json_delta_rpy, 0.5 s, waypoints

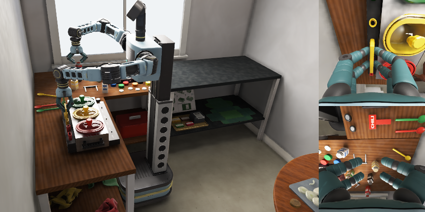R 418 -282 279, 0 0 -100, 100 0 0, 34, tips 19 -25 109, 19 25 109, -19 25 109, -19 -25 109. L 545 161 187, 1 1 -100, -100 -2 -1, 3, tips 19 10 130, 19 -9 131, -19 -10 130, -19 9 131. Base. Camera 576 1622 1013, -34 -80 -49, -93 35 6

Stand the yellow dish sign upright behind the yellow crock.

{"right": {"position": {"x": -0.1, "y": 0.1, "z": 0.0}, "thumb": {"thumb_x": 0.0, "thumb_y": -0.3, "thumb_z": -0.1}, "index": {"index_x": 0.0, "index_y": -0.3, "index_z": -0.3}, "middle": {"middle_x": 0.0, "middle_y": -0.6, "middle_z": -0.4}, "ring": {"ring_x": 0.0, "ring_y": -0.4, "ring_z": -0.4}}, "left": {"position": {"x": 0.0, "y": 0.0, "z": 0.2}, "grip": 0.18, "thumb": {"thumb_x": -0.1, "thumb_y": 8.6, "thumb_z": 1.0}, "index": {"index_x": 0.0, "index_y": -9.2, "index_z": 0.1}, "middle": {"middle_x": 0.0, "middle_y": -8.4, "middle_z": 1.1}, "ring": {"ring_x": 0.0, "ring_y": 10.1, "ring_z": 0.1}}, "base": {"forward": -0.1, "left": 0.2, "turn_left": 0.0}}
